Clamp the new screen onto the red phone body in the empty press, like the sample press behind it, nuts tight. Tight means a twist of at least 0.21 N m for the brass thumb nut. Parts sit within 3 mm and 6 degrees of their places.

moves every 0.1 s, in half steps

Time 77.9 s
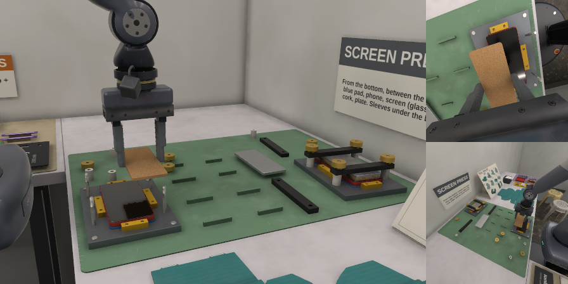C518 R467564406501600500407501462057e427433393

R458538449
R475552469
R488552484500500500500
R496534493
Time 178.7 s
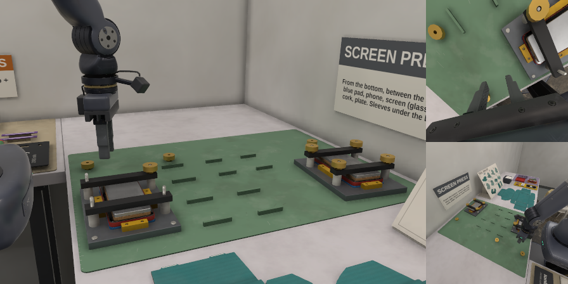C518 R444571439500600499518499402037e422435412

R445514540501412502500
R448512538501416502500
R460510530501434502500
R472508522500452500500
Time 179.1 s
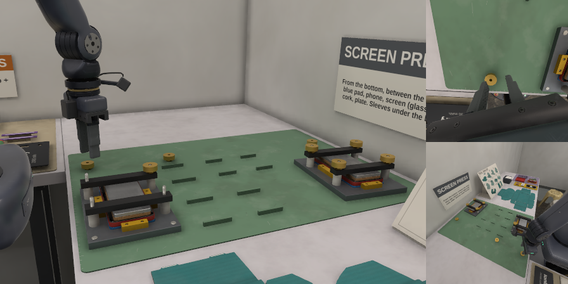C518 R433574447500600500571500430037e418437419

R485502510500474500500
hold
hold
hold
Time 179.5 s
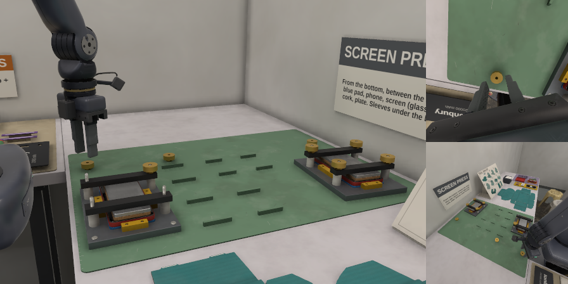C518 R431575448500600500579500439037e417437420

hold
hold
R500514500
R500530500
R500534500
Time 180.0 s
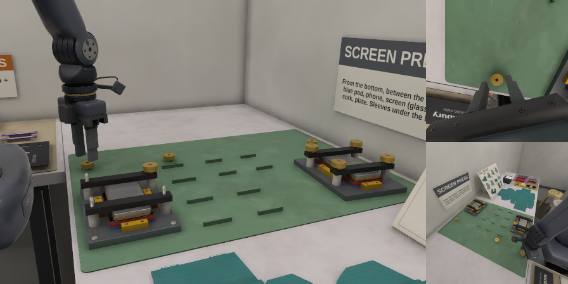C518 R431578449500600500579500438037e419439424

R499528498
R500516497
hold
hold
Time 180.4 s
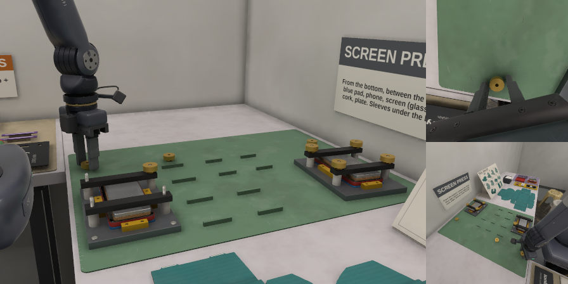C518 R431582449500600500579500438037e421442427

R499498498501500502487
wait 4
R500500497500500500495
hold
hold
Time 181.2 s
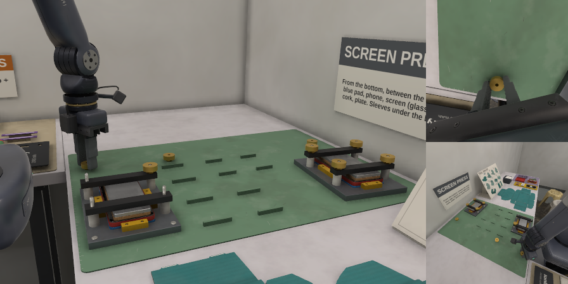C518 R431582449499600500579501438027e421442427

R507478483500488500500
R512456465500472500500
R521452442502452499500
R528456420499434498500
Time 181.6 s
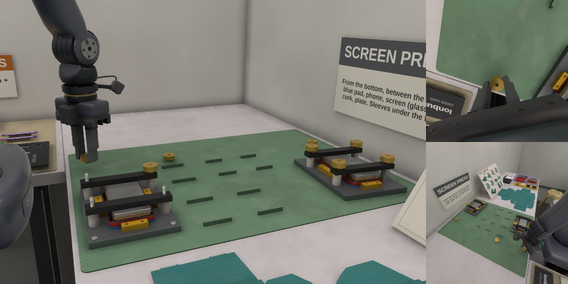C518 R434575442500600501590501456027e419436417

R535462406499422498500
R535468400499416498500
R535472400499416498500
R535474400499416498500
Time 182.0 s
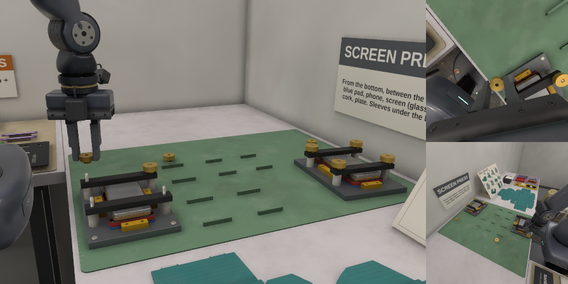C518 R441567421500600501599500516027e417431399

R536476402499418498500
R535476406499420498500
R535478406499420498500
R535484406497422497500
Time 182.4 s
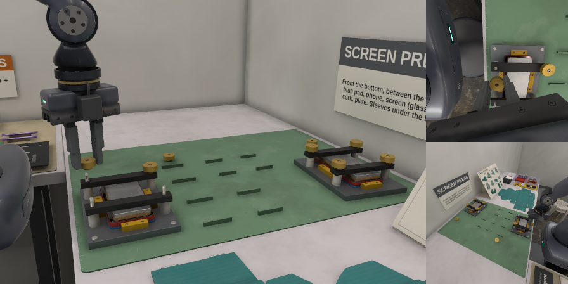C518 R448562400500600501571499570027e411429388

R534492409496424498500
R526508427497438500500
R518526450499456498500
R512522474499476498500
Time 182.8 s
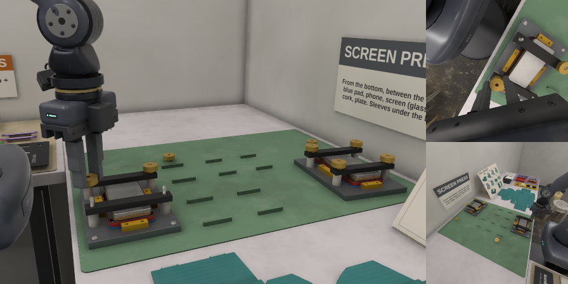C518 R453564385500600501532499595027e416429384

R505510490
hold
hold
hold
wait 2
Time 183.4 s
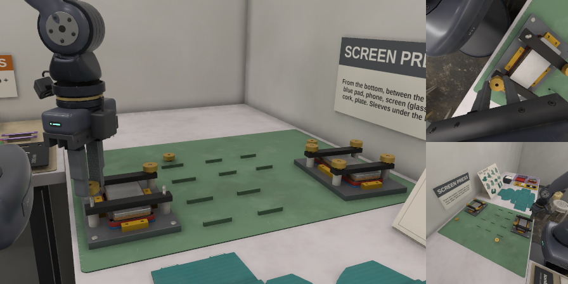C518 R454565384500600500529500596027e419430384

R503500500
hold
hold
hold
R498502501
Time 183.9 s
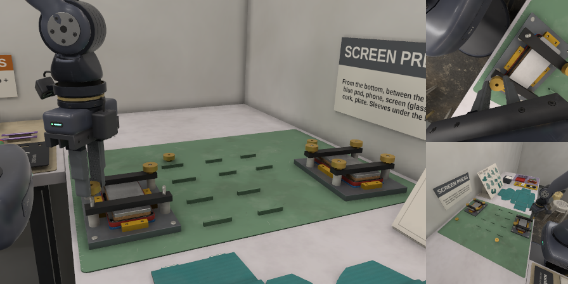C518 R454565384500600500529500596027e419430384

R497506503
R498508501
R500510500
hold
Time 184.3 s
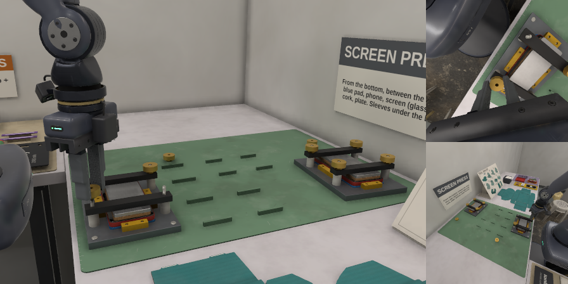C518 R454567384500600500529500596027e421431384

R500502500
hold
hold
R499508498
R499516498500508500500
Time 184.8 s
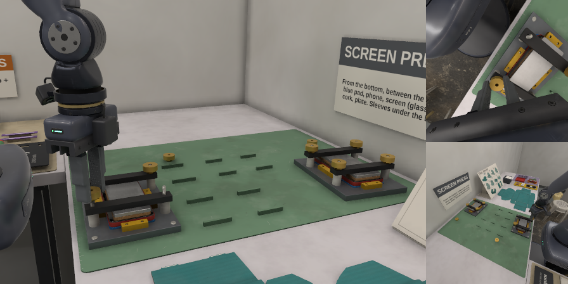C518 R454568384500600500529500596027e423431384

R500512500500548500500
R500504500500592500500
R500502500500612500500
R500502500500616500500
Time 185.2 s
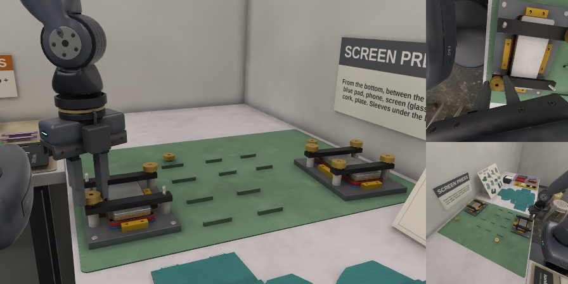C518 R454570384500600500577500564027e425432384

R500502500500616500500
R500502500502616499500
R500502500502616499500
R500502500501616502500
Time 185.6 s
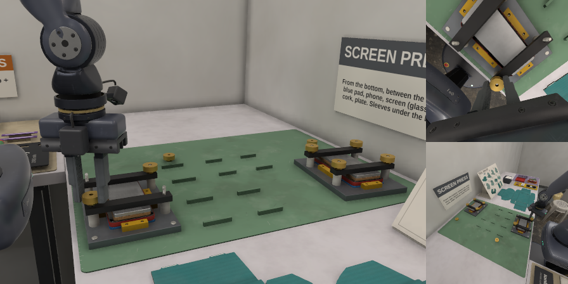C518 R454570384500600500598499482027e425432384

R500502500501614502500
R500502500502618499500
R502502499502616499500
R502502499500616500500
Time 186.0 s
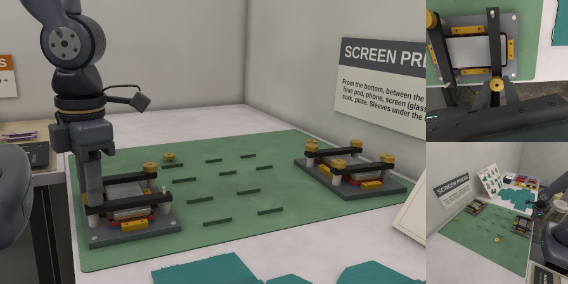C518 R454570384500600500549500413027e425432384

R502502499500618500500
R502502499500616500500
R502502499500616500500
R502502499502616499500
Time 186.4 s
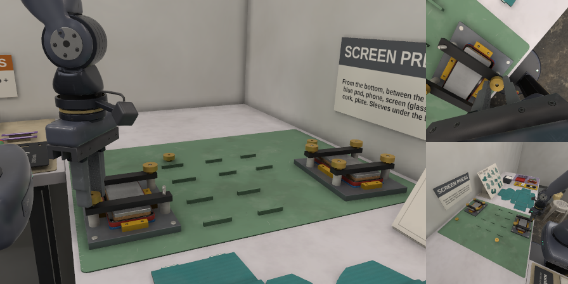C518 R454570384500600500464499407026e426432384

R500502500502614499500
R500500500500618500500
R500500500500616500500
R500500500502616499500
